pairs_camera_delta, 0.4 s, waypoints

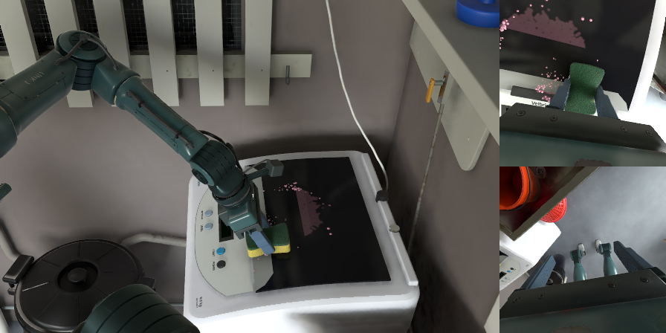R -71 278 472, -1 79 62, -34 58 -74, 110. L 32 135 1019, 45 68 58, 6 62 -78, 44. Camera 1544, 1 -79 -62

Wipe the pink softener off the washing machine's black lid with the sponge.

R: position x=+0 y=+0 z=+0 | L: position x=+10 y=-24 z=+30 rotation rx=+0.1 ry=+0.0 rz=+0.3 grip=-1
